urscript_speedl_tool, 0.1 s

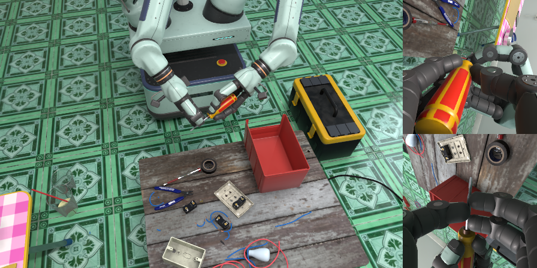R -11 799 657, 56 75 -35, -24 55 80, 0, tips 0 -11 159, 15 8 161, -15 8 160. L 33 767 682, -74 51 -44, -35 -85 -39, 5, tips 0 10 172, 15 -19 177, -15 -16 181. Camera 999, -1 79 61, 100 1 0

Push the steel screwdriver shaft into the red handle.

speedl(in_tool([0.016, 0.005, 0.003, 0.00, 0.00, 0.00]), a=5) # right
rq_move(255) # right
set_thumb([0.000, 0.000, 0.000]) # right
set_index([0.000, 0.000, 0.000]) # right
set_middle([0.000, 0.000, 0.000]) # right
speedl(in_tool([0.000, 0.000, 0.000, 0.00, 0.00, 0.00]), a=5) # left
rq_move(255) # left
set_thumb([0.000, 0.000, 0.000]) # left
set_index([0.000, 0.000, 0.000]) # left
set_middle([0.000, 0.000, 0.000]) # left
